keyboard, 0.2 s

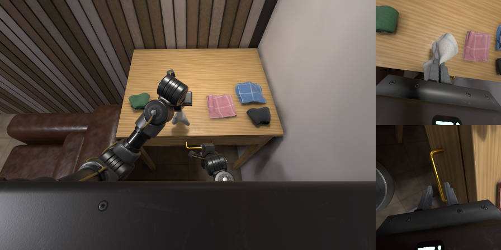R 76 811 285, -15 81 57, 4 -57 82, 30. L -35 581 411, 5 91 41, 100 -4 -3, 2. Base. Head 0 62. Camera 1577, 0 88 47, 100 0 0

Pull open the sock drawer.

R> a1 f4 w3 L> x2
